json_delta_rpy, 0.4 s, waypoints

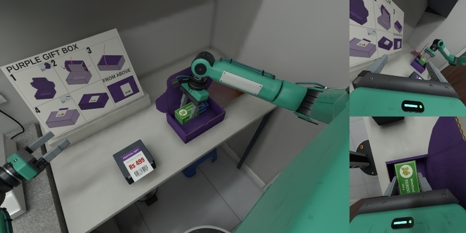R 515 -323 1015, 4 30 -95, 99 -16 0, 54. L 656 113 1124, 25 -97 -7, -89 -26 38, 110. Base. Camera 170 35 1616, 47 -39 -79, -68 -73 -4

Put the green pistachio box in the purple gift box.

{"right": {"position": {"x": -0.8, "y": -0.2, "z": -27.1}, "grip": 0.42}, "left": {"position": {"x": 0.2, "y": 0.2, "z": -0.1}}, "base": {"forward": 0.1, "left": 0.1, "turn_left": 0.0}}
